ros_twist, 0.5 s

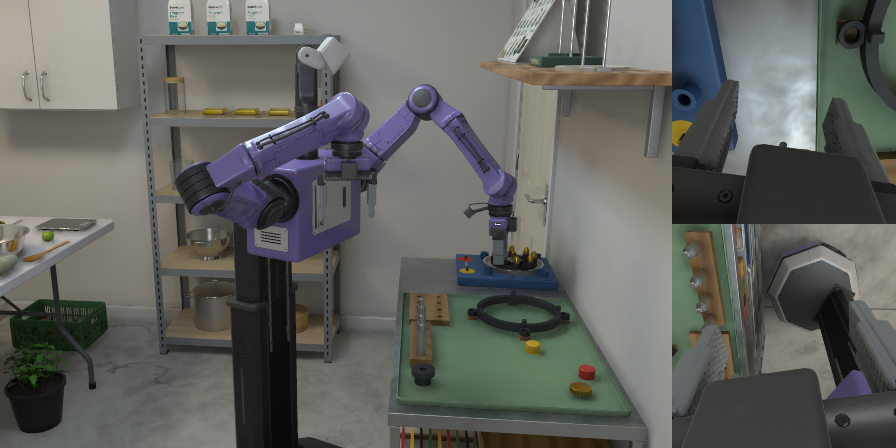R 345 -295 359, 0 0 -100, -81 -59 0, 94. L 508 306 121, 6 2 -100, 17 -99 0, 66. Base. Camera 1060 -1536 705, -50 83 -25, 86 51 0

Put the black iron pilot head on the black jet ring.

right_twist: {linear: {x: 0.000, y: 0.000, z: 0.000}, angular: {x: 0.00, y: 0.00, z: 0.00}}
right_gripper: {position: 0.094}
left_twist: {linear: {x: 0.060, y: -0.221, z: -0.006}, angular: {x: 0.00, y: -0.13, z: -0.49}}
left_gripper: {position: 0.066}
cmd_vel: {linear: {x: 0.000, y: 0.000}, angular: {z: 0.000}}
